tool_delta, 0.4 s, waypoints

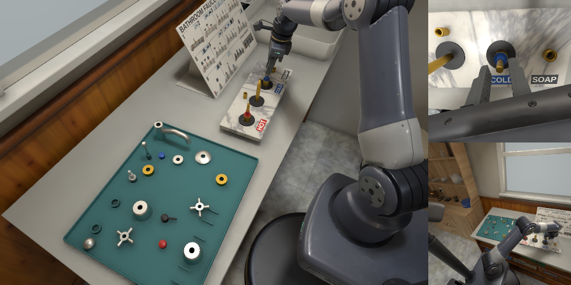R 193 626 801, -14 99 3, 18 -1 98, 27. Base. Camera 749, -1 81 59, 100 2 0

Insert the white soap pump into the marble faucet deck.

R543454454501499499509 B500500500
